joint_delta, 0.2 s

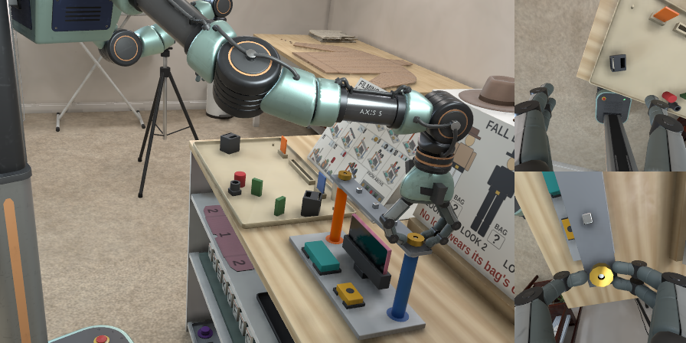R joints 20 58 50 53 -86 -5, 409 -702 171, 0 0 -100, 88 -47 0, 31, tips 0 -25 129, 12 23 131, -12 23 130. L joints 32 -8 83 -7 -115 91, 567 183 218, 0 0 -100, 0 -100 0, 126, tips 0 75 145, 12 -74 147, -12 -74 147. Torso joints 846. Base. Camera -320 -1138 643, 58 70 -41, 79 -61 8

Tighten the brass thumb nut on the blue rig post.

R504499494497501211501t500500500i500500500m500500500 B500500500
